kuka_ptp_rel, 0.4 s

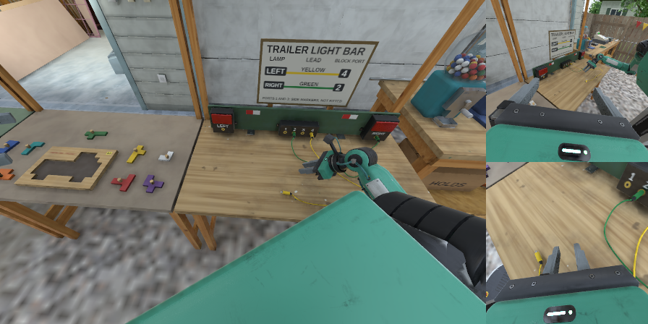R joints -33 35 35 124 -111 67 -32, 402 -465 87, 62 31 -73, 44 -90 0, 29. L joints 40 44 -7 105 -61 81 -45, 554 240 432, 9 -97 -23, -99 -7 -9, 110. Torso joints 637. Base. Camera 121 -36 663, 56 -30 -77, -47 -88 0

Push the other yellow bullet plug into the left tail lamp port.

R: PTP_REL {A1 -4.86, A2 0.48, A3 -2.38, A4 2.24, A5 7.45, A6 1.68, A7 -14.24}
